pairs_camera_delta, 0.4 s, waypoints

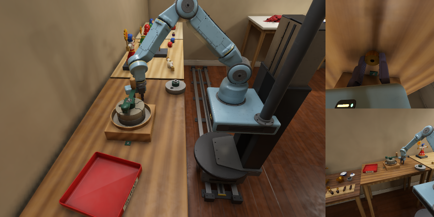R -116 -53 916, 1 77 64, 95 -21 24, 30. Base. Camera 557, -2 -77 -64

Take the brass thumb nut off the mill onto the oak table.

position x=+1 y=+0 z=-1 rotation rx=+0.0 ry=-0.1 rz=+0.0 grip=-30
